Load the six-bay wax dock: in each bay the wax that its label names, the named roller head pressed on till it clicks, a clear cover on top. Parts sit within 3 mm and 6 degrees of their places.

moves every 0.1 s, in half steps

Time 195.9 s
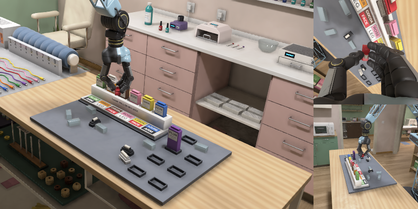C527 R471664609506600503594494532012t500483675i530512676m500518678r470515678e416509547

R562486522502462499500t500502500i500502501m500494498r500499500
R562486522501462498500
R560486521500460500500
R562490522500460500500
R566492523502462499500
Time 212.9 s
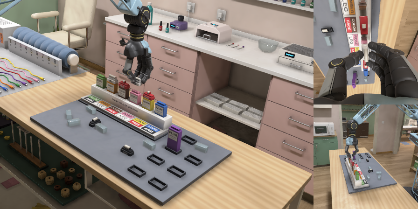C527 R488664633505600504571494570013t500482675i530515677m500518678r470512677e431528553

R501504498
Rm500492497
hold
Rt500506498r500499499
Rr500499500
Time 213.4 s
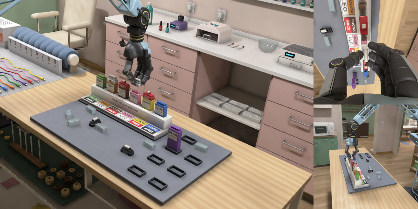C527 R488665633505600505572493570013t500482676i530514677m500518678r470512677e431528552

R501500498
R501510498497502503500
R501522498496502505500
R502530499496502507500
R501530498496502505500
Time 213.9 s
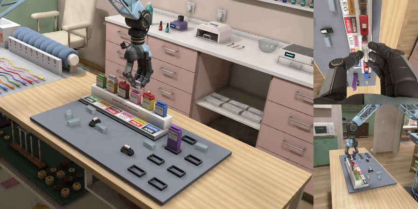C527 R488669633502600502573497569013t500482676i530514677m500518678r470511677e433532554

R501524498
R500518500
R500516500
R500516500
R499522498502500499500
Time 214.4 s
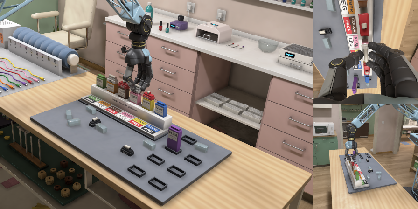C527 R489673633501600502573498568013t500482676i530514677m500518678r470511677e434535555

R499528498503500497500m500491497
R499532498504500495500t500504499m500493498r500501500
R498532499505500495500i500500501m500496499
hold
R498532499t500505499
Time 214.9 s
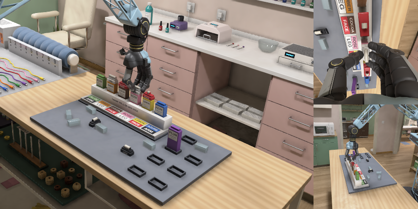C527 R489675632505600506573492568013t500482675i530514677m500518678r470511676e434534554

R500532500
hold
R498530499t500503499m500496499
R498516499t500501500m500499500
R500504500t500499500i500501500m500501500
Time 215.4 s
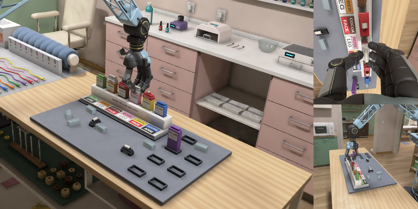C527 R489674632505600506573493568014t500482675i530514677m500519678r470512677e434533554

R500502500r500501500
R500502500t500499500i500501500m500501500r500501500
Rt500498500i500501500m500501500r500502500
Rt500496500i500504500m500503500r500504500
Rt500491501i500509501m500507500r500510501
R499498498t500486501i500515501m500510500r500516501
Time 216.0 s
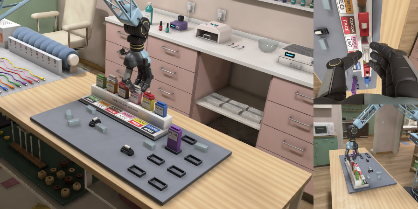C527 R489675632504600505573493568026t500476675i530521677m500525678r470518677e433533554

R500478494t500487501i500514501m500511500r500521501
R499456483t500488500i500512500m500511500r500517500
R497448451500498500500t500492500i500508500r500509500
R496456420498496501500m500503500
R498474399498494501500
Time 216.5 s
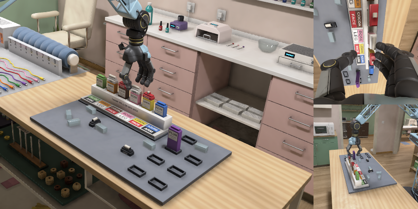C527 R488665621504600505572493570051t500462676i530536678m500537678r470536677e431524547

R497494393498494501500
R496510391498494501500
R496518391499492502500
R496524391499492502500
R497530393498494501500
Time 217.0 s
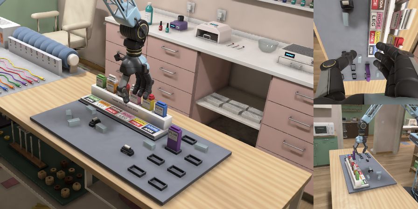C527 R487668593504600505567494574052t500461676i530537678m500536678r470536677e432515532

R497534395498494501500
R496540399498494501500e523500448
R496546399498494501500e526506451
R497550401498494501500e527510458
R495558409498494501500e528518466
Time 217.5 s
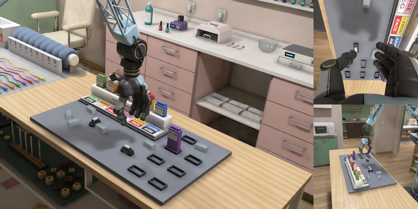C527 R487680567503600503563496578052t500461676i530537678m500536678r470536677e438515519

R496564420499494502500e530526475
R498562441e528530489
R499552466e525528501
R499536487498500499500e517522507
R501522496e510516509
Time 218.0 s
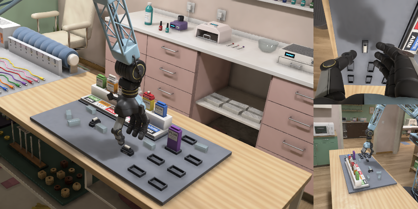C527 R486693556502600503561497579052t500461676i530537678m500536678r470536677e444521516

R500512500
hold
R500502500
hold
hold
hold
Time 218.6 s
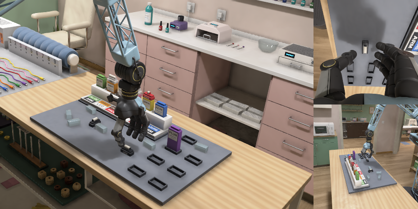C527 R486694556502600503561497579052t500461676i530537678m500536678r470536677e445523517

R498512499t500503500i500497500m500496500r500498501
R498524499t500507500i500493500m500493500r500494501
R500536500500498500500t500510500i500490500m500490500r500491500
R500536500t500512500i500489500m500489500r500489500
R498534499t500512500i500489500m500489500r500488500
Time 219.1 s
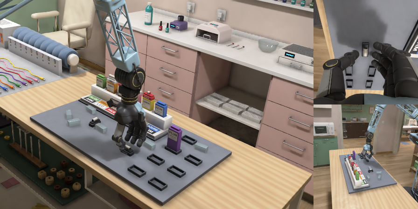C527 R486700556502600503560497580033t500470676i530527678m500527678r470528678e448527519

R498528501t500512500i500488500m500488500r500488500
R499520502t500505500i500495500m500495500r500493500
R500512500t500505500i500495500m500495500r500495500
Rt500504498i500498499m500498499r500498499
Rt500505498m500497499
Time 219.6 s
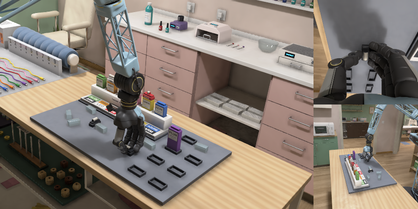C527 R486705557502600503560497580014t500480675i530517678m500518678r470518678e449530521

hold
R501504498t500504499
hold
R501502498
R501492498
R501482498
R500470500m500496499
R500468500i500499500r500499500
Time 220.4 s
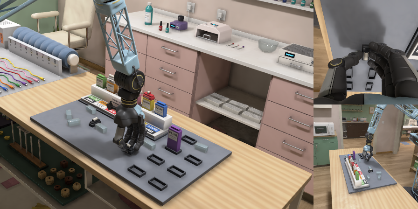C527 R486701556502600503560497580015t500481675i530517677m500518678r470517678e448528520

R500478500
hold
Ri500499500r500499500
hold
R499494502
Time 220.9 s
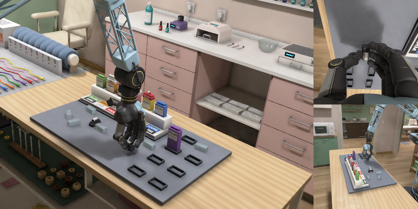C527 R486699556502600503560497580015t500481675i530516678m500518679r470517678e447526519

R498474508
R493450519
R483434545
R474432570500502500500
R468438591
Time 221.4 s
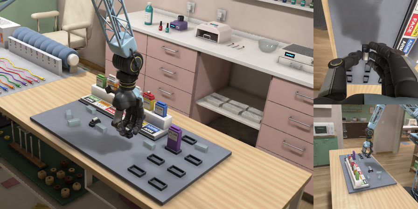C527 R483687565502600503561496579014t500481675i530516678m500518679r470517678e440518521

R466444598500502500500
R465452600
R465458602500502500500
R464462604
R463464606502502499500m500495498r500498499
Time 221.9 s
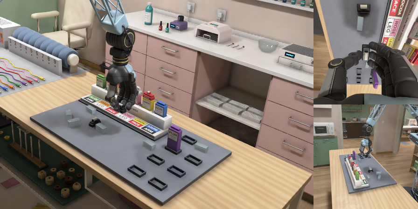C527 R474674590503600503562496578014t500481675i530516678m500518679r470517678e429513533

R462468606502502499500
R462470604
R463472606e474508547
R463474608502502501500e476512547
R461476607e476514549
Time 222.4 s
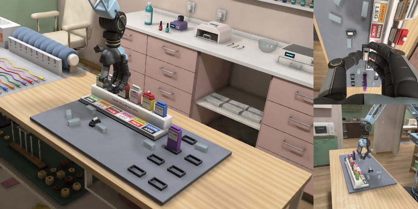C527 R464667618503600504563495577014t500480676i530516678m500518678r470516677e421514546

R461476607501502498500e474516553
R461480607501502498500
R462482610
R462484610502502499500
R460488609
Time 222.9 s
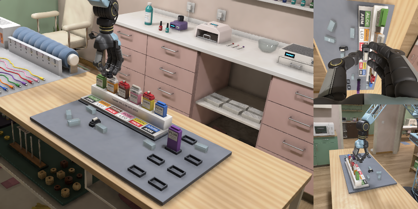C527 R454662646504600504565495576014t500480676i530516678m500518678r470516677e415520561

R461492607
R463500602
R470512583
R479520559
R490522528
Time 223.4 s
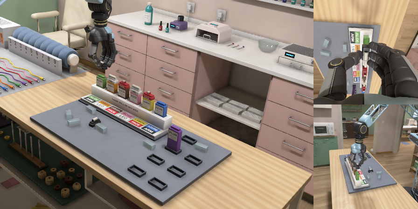C527 R445663669504600504565495576014t500480676i530516678m500518678r470516677e410531574

R498516508i500499499r500500501
R501510498
R501504498
hold
hold
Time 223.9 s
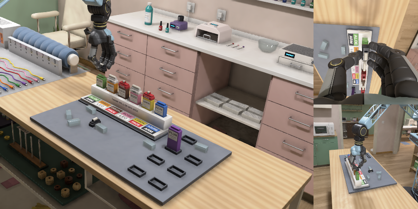C527 R445665670504600504565494576014t500480676i530516677m500518678r470516678e410532576

R501500498500502500500
hold
Rr500499499
R500500500
R500510500501500498500
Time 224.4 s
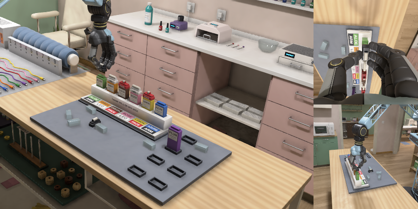C527 R445666670504600504566494575014t500480676i530516677m500518678r470516677e410532576

R500522500499498498500
R500530500i500500501
R500528500499500498500
R500522500
R500516500
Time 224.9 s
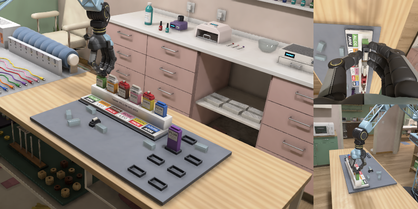C527 R445672670506600503565493576014t500480676i530516678m500518678r470516677e409536578

R502516499
R502518499
R501522498501500498500
R499530498503500497500
R499534496505500495500
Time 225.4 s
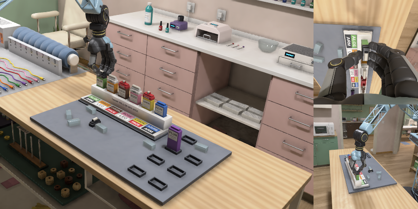C527 R445675670508600506565491575014t500480675i530515677m500518678r470516677e409537579

R499532496505500495500
hold
R501532498
hold
hold
R501516498i500499500m500497499
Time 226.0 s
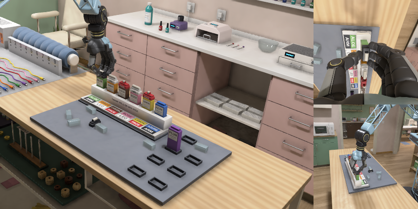C527 R445675670510599508565487575014t500481675i530516677m500518678r470516677e408535579

R501504498t500501500m500499500
R502502499t500499500i500501500m500501500r500501500
R501502498
Rt500499500i500501500m500501500r500501500
Rt500498500i500502500m500501500r500502500
Rt500496500i500504500m500503500r500504500
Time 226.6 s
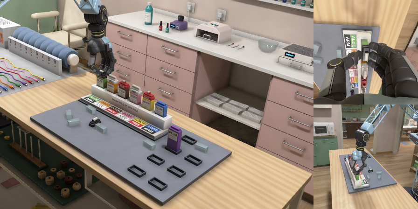C527 R445675670509599507565488575018t500479675i530517677m500520678r470517677e408535579

R501498498t500491501i500510501m500508500r500508501
R502478494t500488501i500516502m500512500r500511501
R502456484t500487501i500515501m500512500r500513501
R507448454500502500500t500487500i500512500m500511500r500513500
R510458422499504502500t500490500i500508500m500508500r500510500
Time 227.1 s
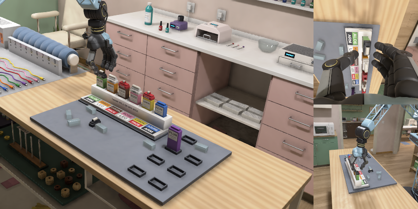C527 R445668666510599507565488575046t500465676i530534678m500534678r470532678e407528575

R514478400497506503500
R514494392496506505500r500503500e519454441
R514510392496506505500e524464445
R516520392497506503500r500501500
R516526394497506503500
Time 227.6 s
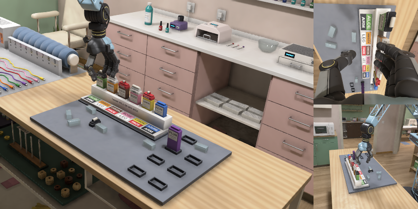C527 R449667639507600505569491572056t500459676i530538678m500539678r470538678e411516560

R513532396497506503500
R515536398496508505500
R515540398
R513546402499506504500
R511552403499506504500
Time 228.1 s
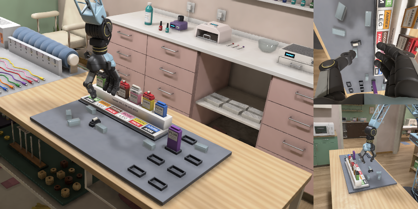C527 R453677613505600504573494568057t500459676i530538678m500539678r470539678e417513551

R511560410497506503500
R512564422497506503500
R507562446
R505554466
R500538485
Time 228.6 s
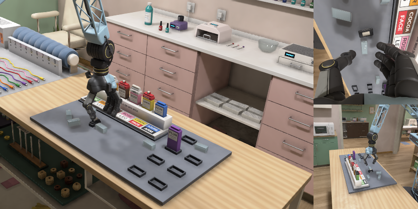C527 R455692596502600502576497565057t500459676i530538678m500539678r470539678e425520550

R499522496
R500510500
R500506500
hold
hold
